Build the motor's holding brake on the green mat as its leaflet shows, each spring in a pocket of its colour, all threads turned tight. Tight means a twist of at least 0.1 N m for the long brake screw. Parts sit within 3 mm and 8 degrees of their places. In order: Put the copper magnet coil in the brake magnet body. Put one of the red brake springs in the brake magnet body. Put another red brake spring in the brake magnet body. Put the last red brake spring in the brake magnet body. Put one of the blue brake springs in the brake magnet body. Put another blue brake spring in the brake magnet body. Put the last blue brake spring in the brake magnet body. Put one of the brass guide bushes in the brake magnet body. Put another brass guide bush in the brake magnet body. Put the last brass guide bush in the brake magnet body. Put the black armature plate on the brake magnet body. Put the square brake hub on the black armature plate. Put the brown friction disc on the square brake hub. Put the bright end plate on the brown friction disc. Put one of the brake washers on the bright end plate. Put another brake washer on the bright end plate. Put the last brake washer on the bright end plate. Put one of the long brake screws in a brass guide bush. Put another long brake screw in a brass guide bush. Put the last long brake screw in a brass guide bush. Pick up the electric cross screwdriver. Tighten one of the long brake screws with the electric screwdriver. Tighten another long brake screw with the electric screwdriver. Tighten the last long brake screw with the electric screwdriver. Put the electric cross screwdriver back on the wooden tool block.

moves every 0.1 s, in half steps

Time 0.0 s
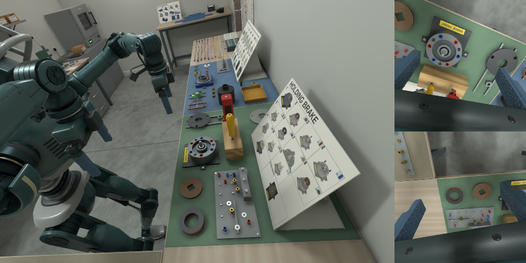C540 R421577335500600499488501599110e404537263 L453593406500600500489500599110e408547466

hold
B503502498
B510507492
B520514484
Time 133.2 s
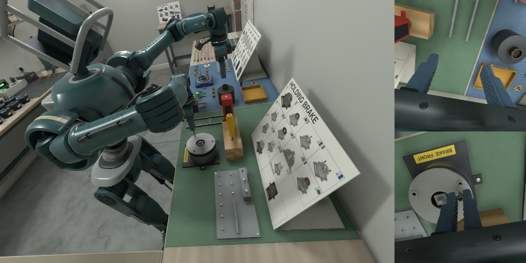C540 R469628410500600499504501600010e467554338 L509595453500600500504500600063e462554511

R497512501503500499500
R499510502
hold
hold
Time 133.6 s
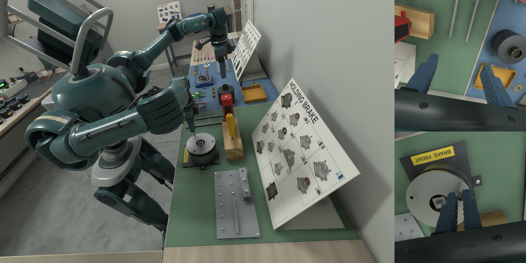C540 R468631410501600500504500600010e467555338 L509595453500600500504500600063e462554511

hold
R500508500
R498516499
R498522499
R498524499
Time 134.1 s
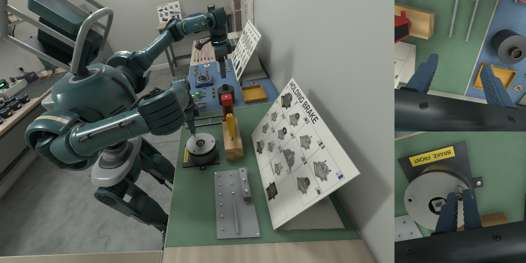C540 R468634410501600500504500600010e468556338 L509595453500600500504500600063e462554511

R499522502
R500518500
R500512500
R500508500
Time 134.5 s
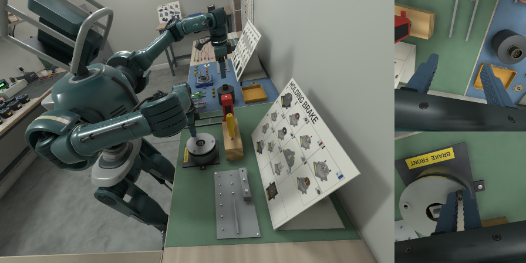C540 R468638410501600500504500600010e468558339 L509595453500600500504500600063e462554511

hold
hold
hold
R500502500
R500504500
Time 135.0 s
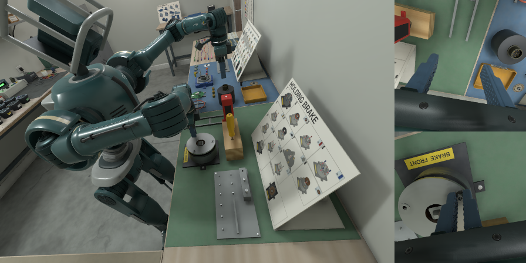C540 R468638410501600500504500600010e468559339 L509595453500600500504500600063e462554511

hold
R500502500500500500510
hold
hold
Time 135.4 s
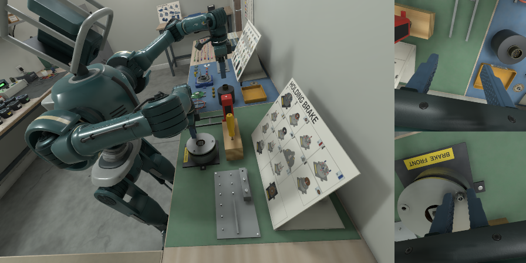C540 R468639410501600500504500600020e468559339 L509595453500600500504500600063e462554511

hold
R500498500
R501486498
R503476493
R515478472
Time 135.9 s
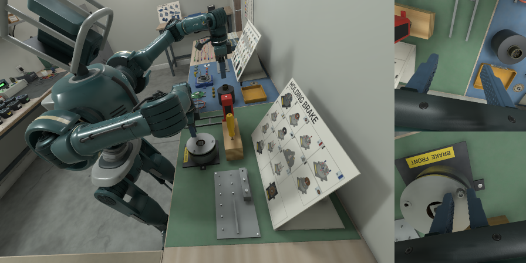C540 R469636410501600500504500600020e468558338 L509595453500600500504500600063e462554511

R532486446
R545498424
R550506413
R552510409
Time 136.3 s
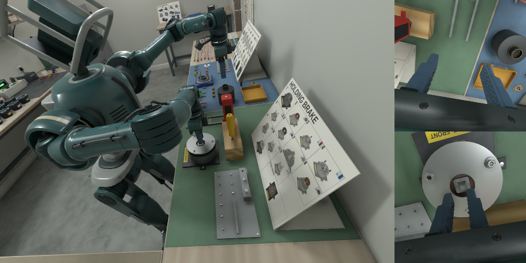C540 R477635395501600500504500600020e466557324 L509595453500600500504500600063e462554511

R553512410
R553512410e476502438
R553510410
R553510410
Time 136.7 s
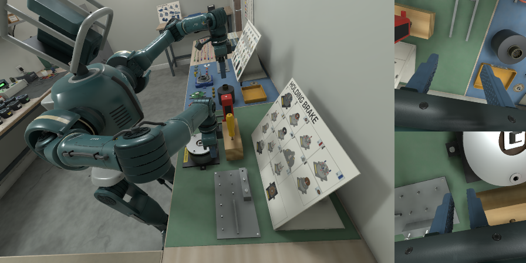C540 R489637375501600500504500600020e461559309 L509595453500600500504500600063e462554511

R553510410
R553510412
R554510417
R557510436
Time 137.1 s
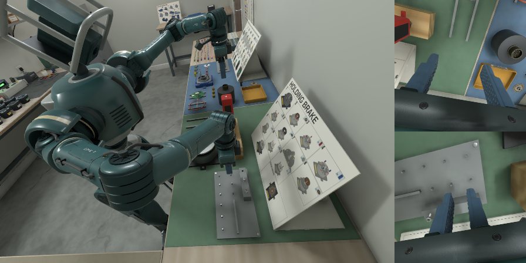C540 R501639356500600500504500600020e456562300 L509595453500600500504500600063e462554511

R556508460
R544504481
R529502494
R513502500
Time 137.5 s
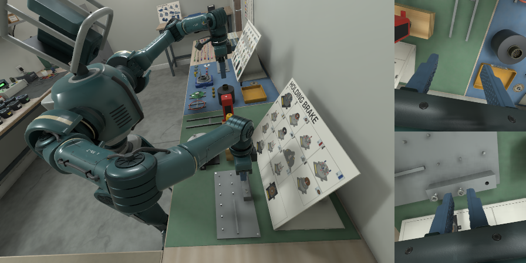C540 R511641351500600500504500600020e457565302 L509595453500600500504500600063e462554511

hold
hold
R500512500498500499500
R500524500
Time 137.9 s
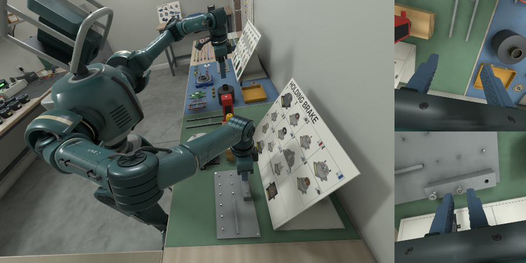C540 R511642351500600500504500600020e458565302 L509595453500600500504500600063e462554511

R500528500
R500522500
R500512500
R500504500
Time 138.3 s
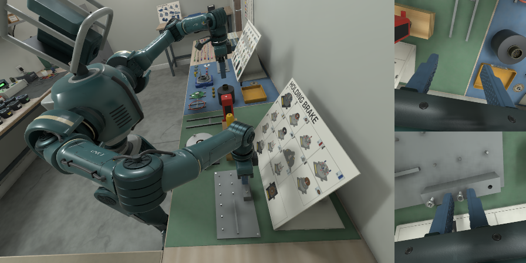C540 R511646351500600499504501600020e458567303 L509595453500600500504500600063e462554511

hold
hold
R499500502500500500480
hold
hold
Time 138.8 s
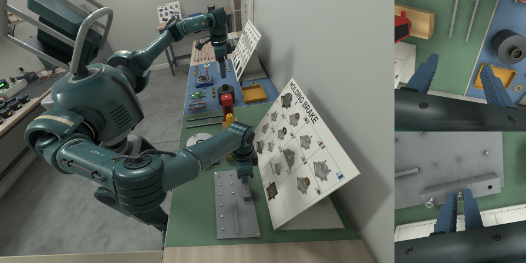C540 R511647351500600499504501600011e458568303 L509595453500600500504500600063e462554511

hold
R500498500
R501490498
R501478498
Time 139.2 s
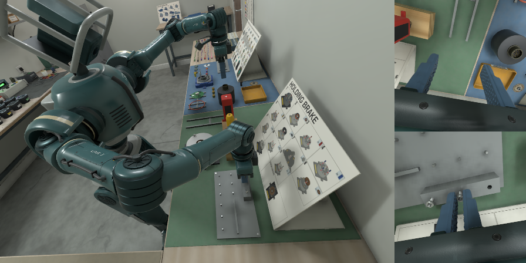C540 R511646351500600499504501600010e458567303 L509595453500600500504500600063e462554511

R500460500e499472502
R498446504e496462500
R483444518e493466497
R461452537
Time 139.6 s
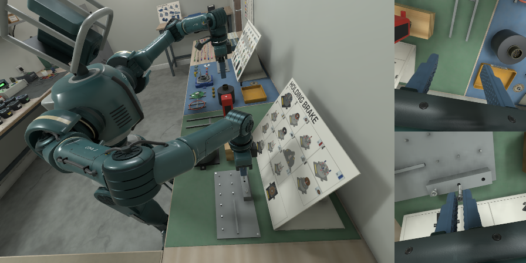C540 R509635352500600499504501600010e457561302 L509595453500600500504500600063e462554511

R441466554
R427476565
R424480572
R429480575
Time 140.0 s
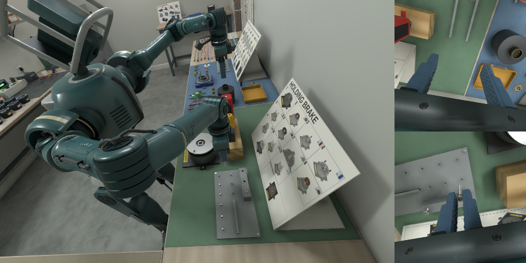C540 R495629366501600499504501600010e457555304 L509595453500600500504500600063e462554511

R443482584
R461480592e527480564
R485480597e531486579
R504484595e530494583
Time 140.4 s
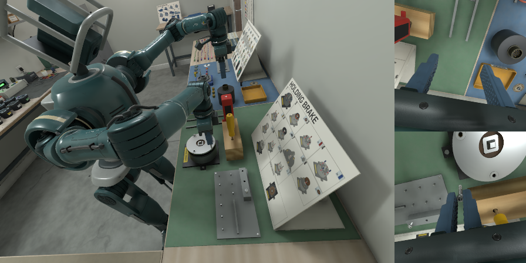C540 R486625385501600499504501600010e462551317 L509595453500600500504500600063e462554511

R509498579
R508510559
R505518531
R502518510
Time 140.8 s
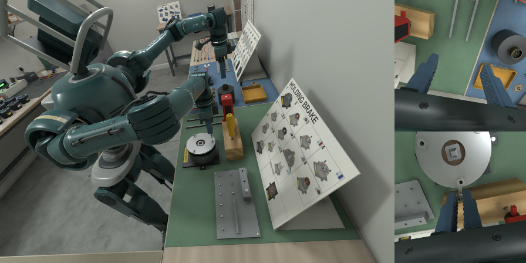C540 R487626398500600499504501600010e466553329 L509595453500600500504500600063e462554511

R500512500
R500506500
hold
R500500500
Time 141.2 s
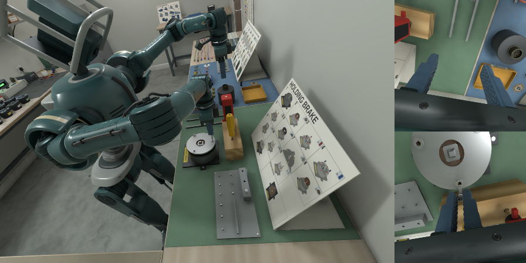C540 R487628398501600499504501600010e466554329 L509595453500600500504500600063e462554511

hold
R498504499
R498510499
R498512499
R498510499
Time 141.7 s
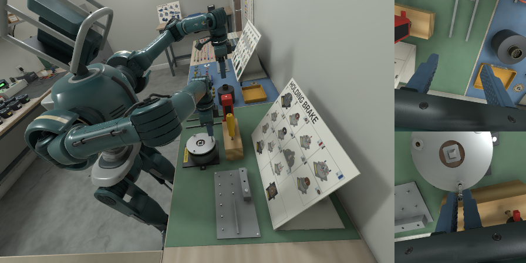C540 R487630398501600499504501600010e466555329 L509595453500600500504500600063e462554511

R500506500
R500506500
hold
hold
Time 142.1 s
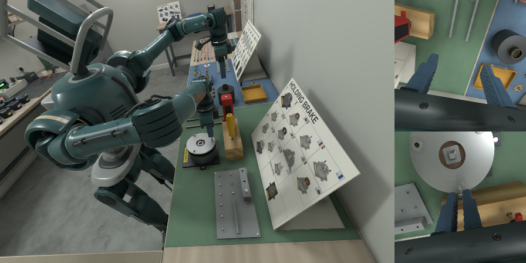C540 R487631398501600499504501600010e466556329 L509595453500600500504500600063e462554511

hold
R500508500
R500516500
R500522500
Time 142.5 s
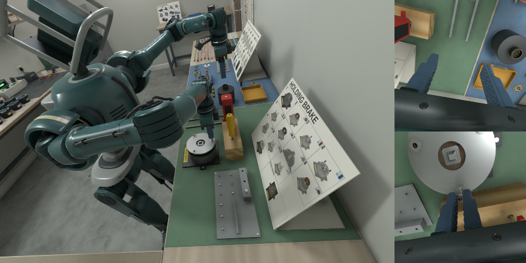C540 R487633398501600499504501600010e467557329 L509595453500600500504500600063e462554511

R500524500
R500522500
R500516500
R500512500
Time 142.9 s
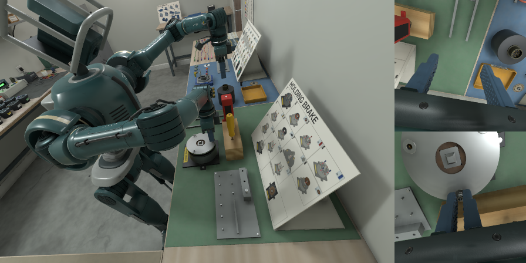C540 R487637398501600499504501600010e467559330 L509595453500600500504500600063e462554511

R500508500
R500504500
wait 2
R500502500
R500504500
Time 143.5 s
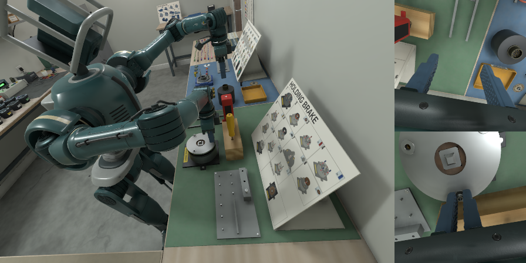C540 R487638398501600499504501600010e467560330 L509595453500600500504500600063e462554511

hold
R500502500500500500510
hold
hold
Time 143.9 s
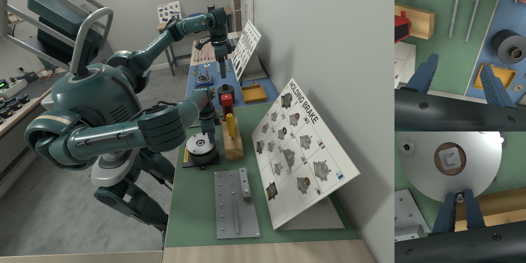C540 R487639398501600499504501600019e467560330 L509595453500600500504500600063e462554511

hold
R500498500
R501486498
R500474491
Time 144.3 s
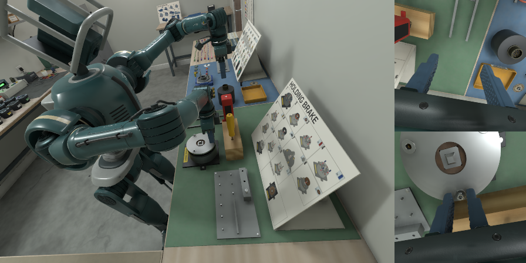C540 R487637398501600499504501600020e467560330 L509595453500600500504500600063e462554511

R495476464
R489488433e481482438
R491502407e471484420
R494508395
